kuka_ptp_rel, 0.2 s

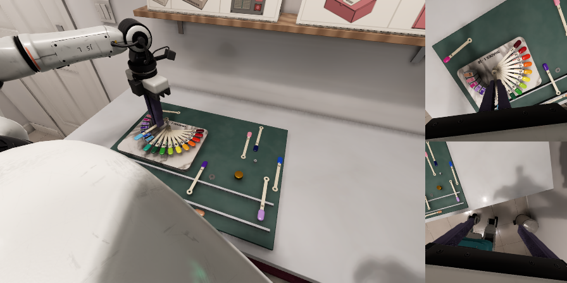R joints 117 42 -79 117 -58 105 -99, 326 -152 301, 0 0 -100, 0 -100 0, 128. L joints 67 93 -68 104 -89 89 15, 353 515 97, 0 0 -100, 7 -100 0, 8. Torso joints 391. Base. Camera 128 55 500, 50 48 -72, 69 -73 0

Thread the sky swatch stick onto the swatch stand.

L: PTP_REL {A1 -1.39, A2 -0.05, A3 -1.13, A4 -0.07, A5 -0.55, A6 -2.45, A7 -0.01}
L: GRIP(0.0)
